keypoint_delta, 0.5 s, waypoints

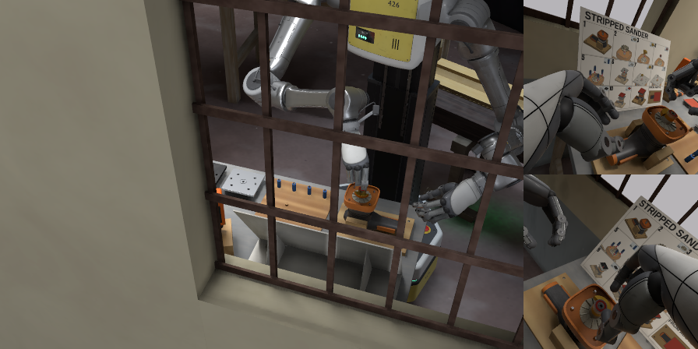R 229 1186 1266, 13 99 -5, 5 -5 -100, 17, tips 16 28 122, 17 74 124, 7 47 80, -11 43 71. L 386 1211 1206, -71 57 42, 51 0 86, 27, tips 15 -29 134, 24 -72 136, 6 -72 135, -11 -73 131. Base. Camera 1358, -3 67 74, 100 4 0

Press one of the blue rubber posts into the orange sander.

R500488499499501515501499487t497486510i498517510m500500500r500500500 L500500500502500504497500496t500500500i500499500m500500500 B500500500
